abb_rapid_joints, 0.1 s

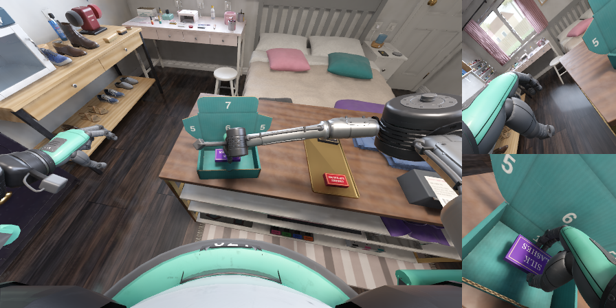R joints 81 26 -107 107 33 -71 95, 441 20 886, 1 -1 -100, 100 5 1, 49, tips 15 15 124, 23 80 125, 6 80 125, -10 43 56, -22 42 51. L joints 55 117 -86 135 -34 -11 119, 367 394 999, 42 -8 -90, -89 16 -43, 72, tips 15 -3 125, 24 -90 125, 6 -90 125, -10 -40 66, -21 -39 60. Torso joints 327. Base. Head 0 52. Camera 83 23 1376, 59 -1 -81, 0 -100 2
T_ROB_R: MoveAbsJ [80.6,25.8,-106.9,106.6,33.3,-71.0,95.3], vmax, fine, tool0;
T_ROB_R: g_MoveTo 49.4;
T_ROB_R: Set_thumb [14.7,15.5,124.0];
T_ROB_R: Set_index [23.3,80.1,125.4];
T_ROB_R: Set_middle [6.1,79.7,125.4];
T_ROB_R: Set_ring [-9.9,43.3,55.5];
T_ROB_R: Set_little [-21.9,41.9,50.5];
T_ROB_L: MoveAbsJ [54.9,117.2,-86.0,134.8,-34.4,-10.9,119.2], vmax, fine, tool0;
T_ROB_L: g_MoveTo 71.5;
T_ROB_L: Set_thumb [15.4,-3.4,124.9];
T_ROB_L: Set_index [23.8,-89.7,125.2];
T_ROB_L: Set_middle [6.3,-90.1,124.9];
T_ROB_L: Set_ring [-9.5,-40.0,65.9];
T_ROB_L: Set_little [-21.1,-38.7,59.5];
Set_torso [327.0];
Set_base [0.0,0.0,0.0];
Set_head [-0.1,51.6];

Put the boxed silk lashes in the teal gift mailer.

T_ROB_R: MoveAbsJ [79.0,24.5,-109.2,103.8,30.8,-68.6,97.2], vmax, fine, tool0;
T_ROB_R: g_MoveTo 34.5;
T_ROB_R: Set_thumb [15.4,29.1,122.1];
T_ROB_R: Set_index [22.8,73.2,124.9];
T_ROB_R: Set_middle [6.5,71.6,123.3];
T_ROB_R: Set_ring [-10.0,43.5,55.4];
T_ROB_R: Set_little [-21.2,41.1,50.9];
T_ROB_L: MoveAbsJ [54.7,117.4,-85.6,134.9,-34.3,-10.7,119.3], vmax, fine, tool0;
T_ROB_L: g_MoveTo 71.4;
T_ROB_L: Set_index [23.8,-89.5,125.2];
T_ROB_L: Set_middle [6.3,-89.9,124.8];
T_ROB_L: Set_little [-20.9,-38.7,59.6];
Set_torso [325.9];
